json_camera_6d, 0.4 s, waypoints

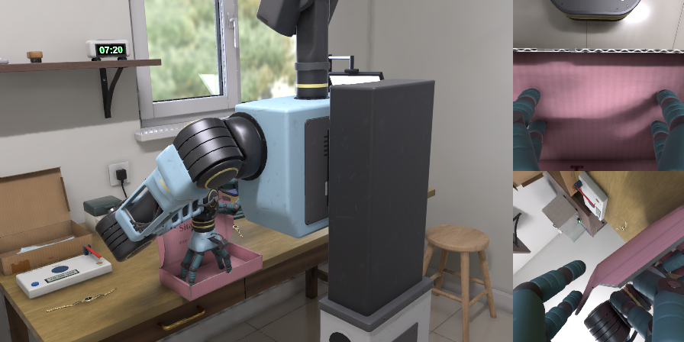R -117 87 1330, -85 36 -38, 48 83 -29, 26, tips 19 -20 131, 19 23 131, -19 20 131, -19 -25 132. L -134 280 1239, 3 97 25, -73 19 -66, 112, tips 18 66 131, 19 -66 131, -19 -66 131, -19 66 131. Base. Camera 584, -3 -97 -25
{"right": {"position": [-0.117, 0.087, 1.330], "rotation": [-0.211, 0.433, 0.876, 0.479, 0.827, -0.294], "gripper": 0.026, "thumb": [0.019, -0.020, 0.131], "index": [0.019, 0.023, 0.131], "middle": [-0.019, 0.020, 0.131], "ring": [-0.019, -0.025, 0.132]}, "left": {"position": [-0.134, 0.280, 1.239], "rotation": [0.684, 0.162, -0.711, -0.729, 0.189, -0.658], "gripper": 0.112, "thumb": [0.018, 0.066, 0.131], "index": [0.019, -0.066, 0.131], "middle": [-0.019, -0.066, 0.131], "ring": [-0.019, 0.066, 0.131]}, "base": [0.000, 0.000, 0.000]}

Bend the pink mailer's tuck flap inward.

{"right": {"position": [-0.109, 0.108, 1.326], "rotation": [-0.331, 0.153, 0.931, 0.297, 0.954, -0.051], "gripper": 0.022, "thumb": [0.019, -0.020, 0.130], "index": [0.019, 0.018, 0.131], "middle": [-0.019, 0.021, 0.131], "ring": [-0.019, -0.015, 0.129]}, "left": {"position": [-0.134, 0.288, 1.241], "rotation": [0.683, 0.158, -0.713, -0.729, 0.189, -0.657], "gripper": 0.101, "thumb": [0.018, 0.062, 0.133], "index": [0.019, -0.062, 0.132], "middle": [-0.019, -0.062, 0.132], "ring": [-0.019, 0.061, 0.133]}, "base": [0.000, 0.000, 0.000]}
